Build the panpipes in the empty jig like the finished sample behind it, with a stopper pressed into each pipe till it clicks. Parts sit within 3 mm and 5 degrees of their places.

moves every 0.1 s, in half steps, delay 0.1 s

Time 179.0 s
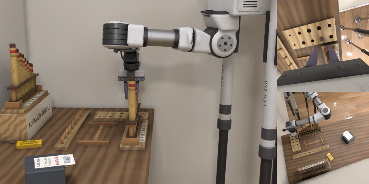C514 R491620682501600500600499494034e480539595

R498554510
R500530502
hold
hold
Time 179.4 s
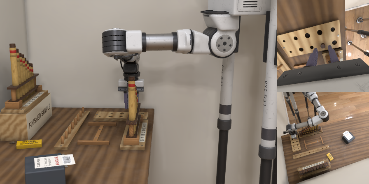C514 R491628683500600500600500494034e479543597

hold
R500508500
R500518500
R500526500
R500530498
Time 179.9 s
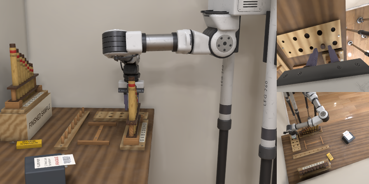C514 R491630683500600500600500494034e479545598

R500526498
R500520500
hold
R500504500
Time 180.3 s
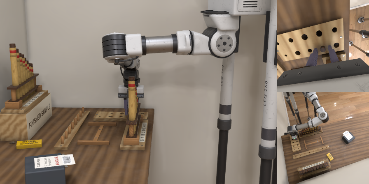C514 R491635683500600500600500494034e479547598

R500500500500500500480
hold
hold
hold
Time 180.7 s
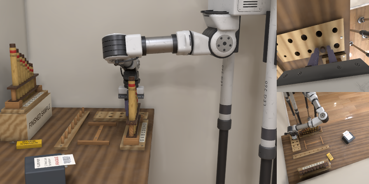C514 R491635683500600500600500494017e479547598

hold
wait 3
R500488500
R500474500
R500450498
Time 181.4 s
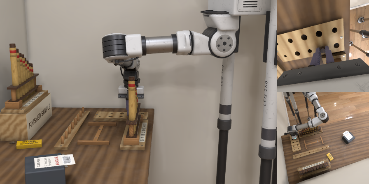C514 R491634683500600500600500494017e479546598

R501428494
R504414480
R506414467
R510422447
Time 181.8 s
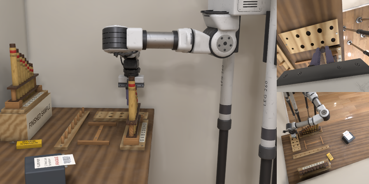C514 R491618680500600500600500494017e480535592

R513434433
R514440427
R514444427
R512456437
